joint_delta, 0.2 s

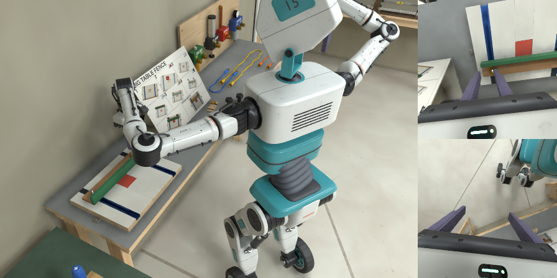R joints 156 67 -115 110 126 -115 46, 309 -340 292, -1 0 -100, 0 100 0, 128. L joints 83 96 -73 106 93 -99 44, 332 517 90, 0 0 -100, -55 83 0, 40. Torso joints 328. Base. Camera -721 755 965, 68 -37 -63, -48 -88 0

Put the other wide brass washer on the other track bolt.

L502471523564516480602502 B500500500
